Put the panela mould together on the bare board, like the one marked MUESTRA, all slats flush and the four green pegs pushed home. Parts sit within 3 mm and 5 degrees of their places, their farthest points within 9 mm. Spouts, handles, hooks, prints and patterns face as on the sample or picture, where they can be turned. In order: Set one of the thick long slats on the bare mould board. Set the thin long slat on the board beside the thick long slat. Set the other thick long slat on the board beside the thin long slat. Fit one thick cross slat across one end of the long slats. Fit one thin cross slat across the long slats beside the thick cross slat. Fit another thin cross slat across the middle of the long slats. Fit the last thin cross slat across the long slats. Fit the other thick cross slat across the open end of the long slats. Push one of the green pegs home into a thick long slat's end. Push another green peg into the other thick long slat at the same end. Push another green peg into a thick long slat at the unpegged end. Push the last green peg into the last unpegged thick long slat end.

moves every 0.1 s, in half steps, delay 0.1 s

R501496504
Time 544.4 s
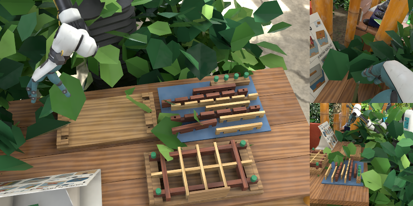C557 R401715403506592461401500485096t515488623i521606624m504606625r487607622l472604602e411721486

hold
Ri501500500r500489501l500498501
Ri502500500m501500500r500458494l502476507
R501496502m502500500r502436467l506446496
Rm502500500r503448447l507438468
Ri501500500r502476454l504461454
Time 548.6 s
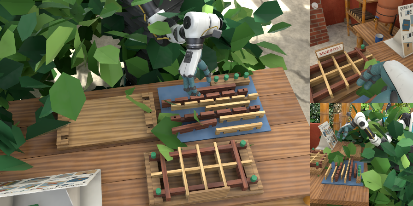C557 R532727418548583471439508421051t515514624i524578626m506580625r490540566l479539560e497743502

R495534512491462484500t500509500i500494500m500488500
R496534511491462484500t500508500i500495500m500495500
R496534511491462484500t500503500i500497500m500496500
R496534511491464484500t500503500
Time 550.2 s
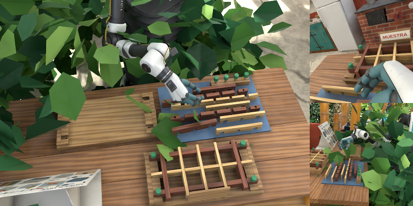C557 R532748424581558510513500401024t515527624i524566625m506566625r490541566l479539559e445755503

hold
hold
R501492504
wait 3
R505502503496500508500
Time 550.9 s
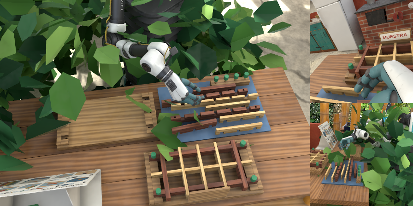C557 R532748425581558510513500401024t515527624i524566625m506566625r490541566l479539559e445754503

R510510502493502519500
R514518501490502529500
R516522500490504535500
R516522500488504536500
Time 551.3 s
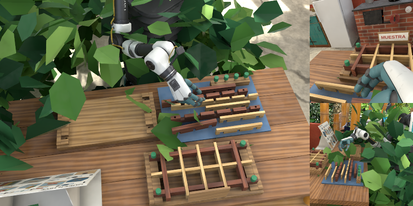C557 R534752424570571506512497401024t515527624i524566625m506566625r490541566l479539559e456757505

R516522500487504537500
R516522500487504537500
R517524501490504537500
R517524501490504537500
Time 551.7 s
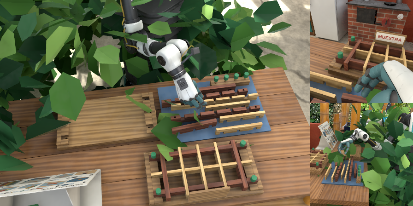C557 R536758423550587498510492401024t515527624i524566625m506566625r490541566l479539559e472758508

R517524501488504536500
R516524500488504536500
R516526500487502537500
R516524500487502537500
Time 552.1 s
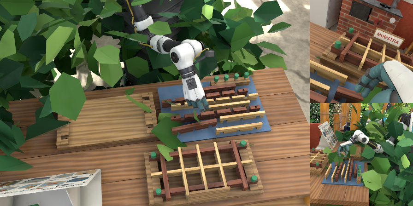C557 R538764422527596490511487401024t515527624i524566625m506566625r490541566l479539559e485756513

R517526501488504536500
R515530503490504532500
R513538502492502525500
R507542502494500515500
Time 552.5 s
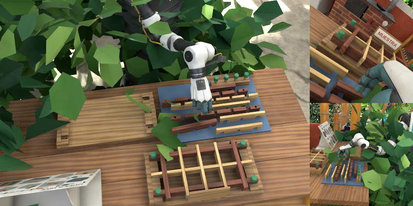C557 R540771422505599484513483402024t515527624i524566625m506566625r490541566l479539559e493754517

R501538502
R500534503
R500526503
R500514503
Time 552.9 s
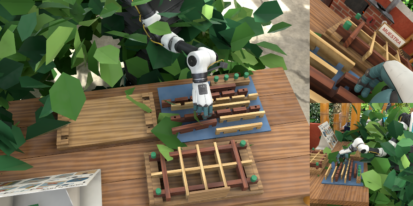C557 R541778422502598483513482402024t515527624i524566625m506566625r490541566l479539559e493756518

hold
hold
hold
Rt500506500i500496500m500495500
hold
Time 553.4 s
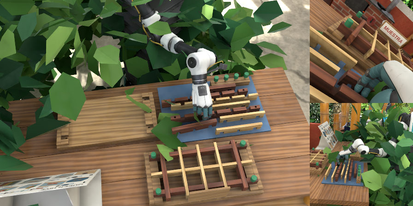C557 R540779422502598483513482402023t515528624i524566625m506566625r490541566l479539559e492756518

Ri500495500m500495500
Rt500505500i500495500m500495500
Rt500502500i500495500m500499500
Ri500499500m500499499
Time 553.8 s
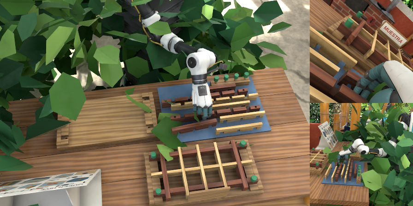C557 R540779422503598482513482402014t515532625i524561626m506561626r490541566l479539559e492756518

Rt501509497i499497499m500496498r500500499
Rt501517494i499494497m500492496r500500497l500500497
Rt502520492i498491496m500490495l501500497
Rr500500497
Rt502519493i498490497m499490496r500500497l501501498
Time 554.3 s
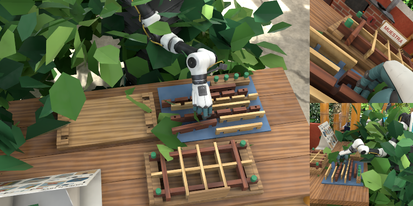C557 R540779422502598483513482402011t515534624i523561625m507560625r490540563l479539557e492756518

Rl500500498
R495494504500502500500r500500497l500500498
R487492506500504500500r500500497l500500498
R477492507
R472492508500504500500r500501497l500501498
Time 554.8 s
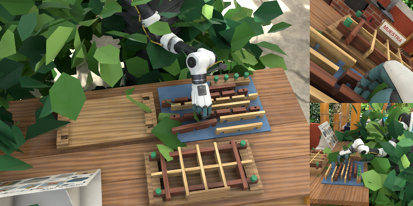C557 R539779422502598483512483402011t515534624i523560625m506560625r490540559l479540554e491757519

R469494510500504500500
R469494510500506500500
R471496509r500501499l500501499
R477496507498504501500
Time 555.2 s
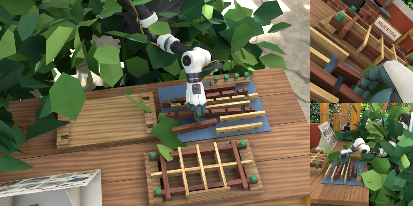C557 R533778424502598483508483402011t515534624i523560625m506560625r490541557l478541552e487759520

R484498506
R491498505500502500500t501519493r499501499
hold
hold
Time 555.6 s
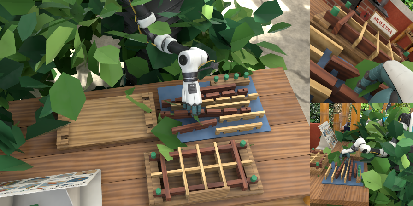C557 R530779424502598483507483402011t515534624i523560625m506560625r490542556l478541551e486760521

hold
R501496502t501510497i500495498m500495498
Rt501500500i500500501m500499500
Rt500498500i500502500m500502500
Rt500496500i499504500m500504500
Rt500495499i500506499m500506499r500499502l500500502
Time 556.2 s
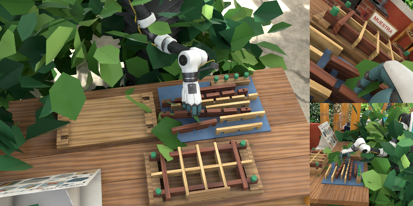C557 R530779424501598483507483402015t515532624i523562626m506561625r490543556l478541551e486759521

Rt500495500m500505500r501497503l500499504
Rt500497500i501502500r500498506l500499503
Rr500499504l501498505
R500498503500500494500r500500503l500500503
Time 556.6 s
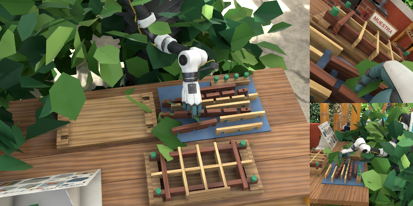C557 R530778424502598483507483402025t515527624i524567625m506567625r490540561l478540555e486759521

R503498503506500485500r500500502
R506498500509500474500r500500502l500500502
R507498499513498466500r500500502
R507502499513498463500r500500502
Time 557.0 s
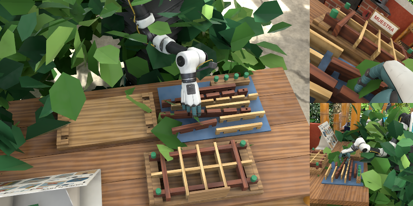C557 R531779424513598487505486401025t515527624i524566625m506567625r490540563l478540558e482760519

R507502499513498460500r500500502
R507502499515498462500
R507500499515498462500l501499501
R508500501511500467500
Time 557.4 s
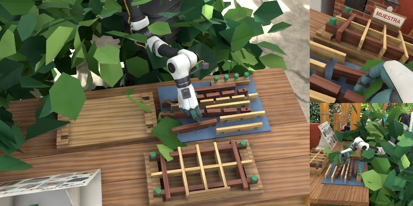C557 R534780424539592497504495400025t515527624i524566625m506567625r490540566l478540559e473761515

R507502502508500472500
R504500502506500482500
R501498502
R501496502500500497500
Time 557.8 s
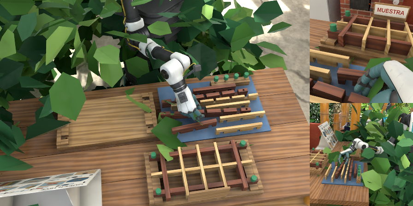C557 R535780424554584502504500400025t515527624i524566625m506567625r490540566l479539560e468761514

hold
hold
Rt500504500i500496500m500495500
hold
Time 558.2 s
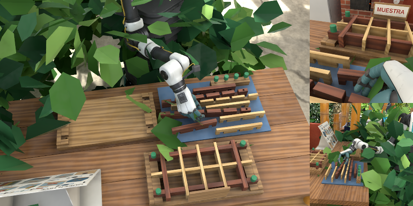C557 R536780424554584502504500400025t515527624i524566625m506567625r490540566l479539560e468761515

Rt500504500i500495500
Rt500504500i500495500m500495500
Ri500495500m500495500
Rt500499500i500495500
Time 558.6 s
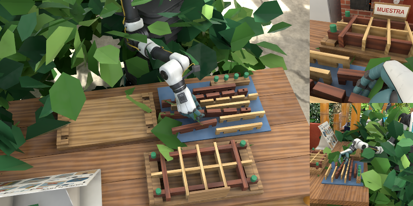C557 R536780424554584502504500400015t515531624i524560625m506561625r490540566l479539560e468761515

Rt500501500i500499500m500499500
Rt500509497i499497498m500497498r500500499l500500499
Rt501517495i498495498m500495497r500500497l501500497
Rt502520493i498492497m500493496
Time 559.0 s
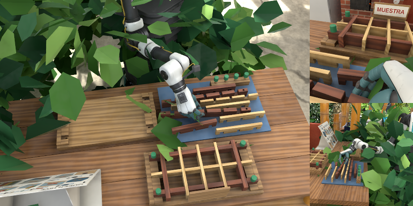C557 R536780424554584502504500400013t515531624i524559625m506559625r490540565l479539559e468761515

R500492503t502518494r500500497
R500478503i499491497m499492497r500500497l501500497
R500460503
R501440502r500500497
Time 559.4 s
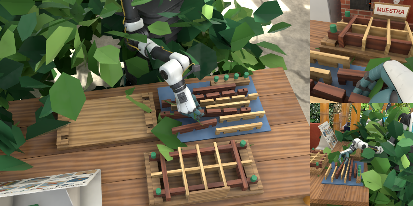C557 R536778424554584502504500400011t515533624i524559625m506559625r490540562l480539556e468761514

R500428503m500492496r500500497l500500498
R500420503
R497422503500498500500
R484434506497490500500r500501498l500501498
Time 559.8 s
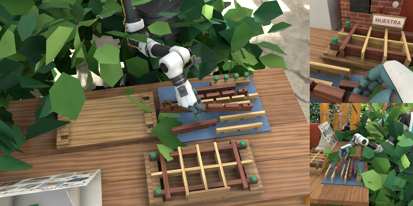C557 R535765424554584502504499400011t515533624i524559625m506558625r490539559l479539553e470759510

R465448511496482501500
R446468517491472502500
R436482520490466501500r499501499l500501499
R431490524488464502500
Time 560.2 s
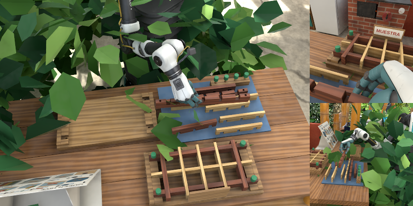C557 R528757426553585505517495402011t516533624i524559625m506558625r491540557l479540552e453756504

R431490524488464502500
R436492523488464502500m500493497r500502499l500501500
R439492520490466501500
R450492518493472501500
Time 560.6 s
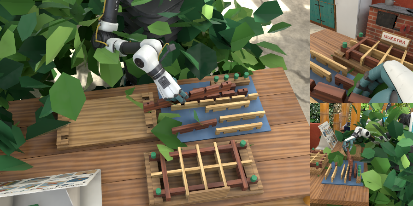C557 R514756430549586511541488409011t516533624i524559625m506558625r490542556l478541551e423744500

R465492514494480500500
R484494509497490500500
hold
hold
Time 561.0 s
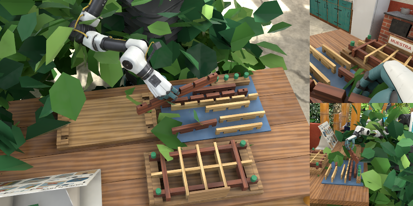C557 R508755432548587514551486415011t516533624i524559625m507559625r490542556l478542551e412733498

hold
hold
hold
B500500499
B499497491
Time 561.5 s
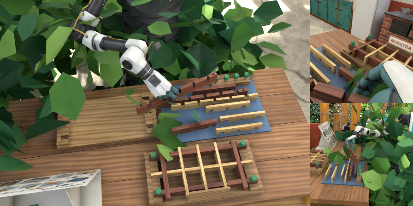C557 R508755432548587514551486415011t516533624i524559625m507559625r490542556l478542551e412733498

B496493477
B493488461
B491483447
B490479436
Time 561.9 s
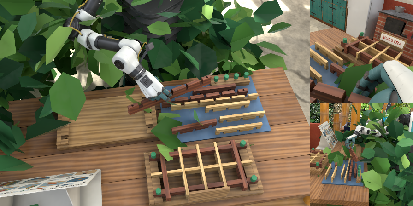C557 R493755430549587510544486411011t516533624i524559625m507559625r490542556l478542551e398732505

B488478430
B488478429
R504494505 B488480433
B490482440
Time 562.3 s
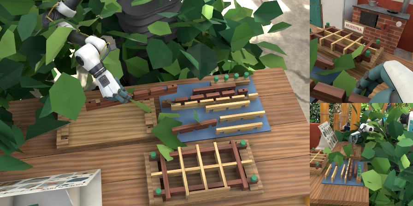C557 R451756430550587500525486404011t516533624i524559625m507559625r490542556l478542551e374733523

B492485450
B495490466
B497495483
hold
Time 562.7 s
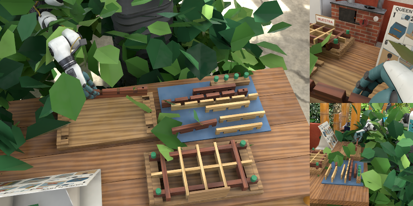C557 R425755435550587494513485402011t516533624i524559625m507559625r490542556l478542551e363733534

hold
hold
hold
hold
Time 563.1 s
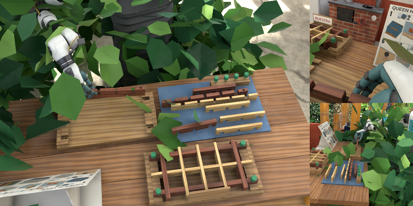C557 R426755435549587494513486402011t516533624i524559625m507559625r490542556l478542551e363733534

hold
hold
hold
R506508500
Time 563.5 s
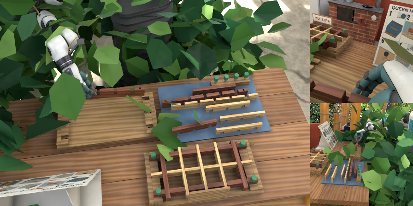C557 R425755435549587494513486402011t516533624i524559625m507559625r490542556l478542551e363733534

R507520499499498498500
R510534497499498496500
R510538497499498496500
R510538497
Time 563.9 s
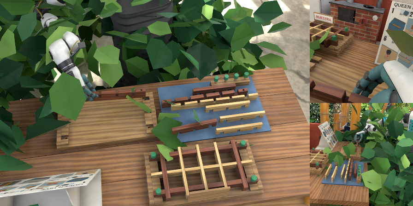C557 R427762435551586494514485402011t516533624i524559625m507559625r490542556l478542551e368739535

R509532498499498498500
R507522499
R504514502
R503510503
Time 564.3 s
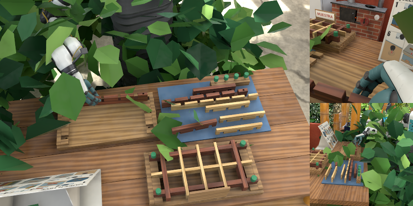C557 R428767434552585494514484402011t516533624i524559625m507559625r490542556l478542551e372744536

R501508504500498500500
R501506504
R501502504500496500500
R501500504500494500500
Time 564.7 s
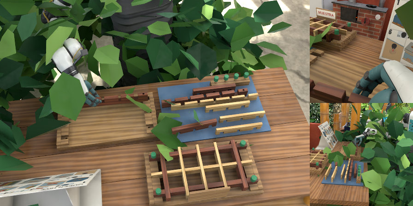C557 R428769435552585495516485402011t516533624i524559625m507559625r490542556l478542551e372744537

R501498504500494500500
R501498504500494500500
R501498504
R501500502507498502500
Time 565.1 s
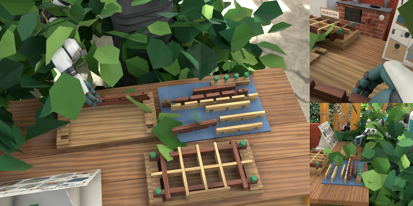C557 R428770435552585497519485403011t516533624i524559625m507558625r490542556l478542551e371743536

R504500499511502504500
R507500496517502504500
R509500498517504504500
R511502501510504502500
